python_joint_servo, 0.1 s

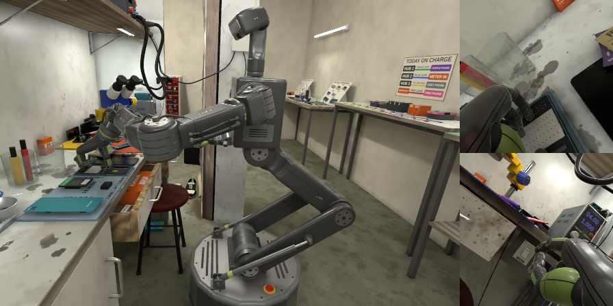R joints -64 40 27 109 23 27 23, 283 -448 636, 71 5 -70, 70 5 71, 0, tips 33 78 95, 29 110 121, 6 40 64, -10 38 59, -22 38 54. L joints 74 39 -79 99 45 -74 63, 567 151 731, 1 0 -100, -100 -2 -1, 25, tips 16 -19 106, 17 -75 108, 7 -44 67, -10 -41 59, -22 -40 54. Torso joints 227. Base. Camera 168 978 1071, -7 -95 -30, -100 6 5
right.servo_j([-1.116, 0.703, 0.466, 1.905, 0.407, 0.463, 0.404])
right.gripper.move(0.000)
right.move_thumb(0.033, 0.078, 0.095)
right.move_index(0.029, 0.110, 0.121)
right.move_middle(0.006, 0.040, 0.064)
right.move_ring(-0.010, 0.038, 0.059)
right.move_little(-0.022, 0.038, 0.054)
left.servo_j([1.286, 0.680, -1.375, 1.720, 0.783, -1.292, 1.107])
left.gripper.move(0.025)
left.move_thumb(0.016, -0.019, 0.106)
left.move_index(0.017, -0.075, 0.108)
left.move_middle(0.007, -0.044, 0.067)
left.move_ring(-0.010, -0.041, 0.059)
left.move_little(-0.022, -0.040, 0.054)
torso.move(0.227)
base.move(0.000, 0.000, 0.000)

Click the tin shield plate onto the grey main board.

right.move_index(0.029, 0.110, 0.122)
right.move_middle(0.005, 0.040, 0.065)
right.move_ring(-0.010, 0.038, 0.058)
left.servo_j([1.287, 0.681, -1.374, 1.720, 0.785, -1.293, 1.105])
left.gripper.move(0.026)
left.move_middle(0.007, -0.044, 0.071)
left.move_ring(-0.010, -0.041, 0.062)
left.move_little(-0.021, -0.039, 0.056)
